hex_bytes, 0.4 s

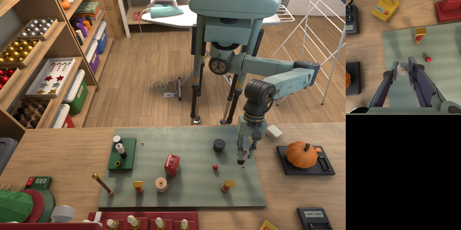R 240 669 337, -5 91 -40, -99 0 14, 24. Camera 1651, -3 78 62, 100 4 0

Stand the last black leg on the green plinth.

769C9E5FF7F080381AE3D
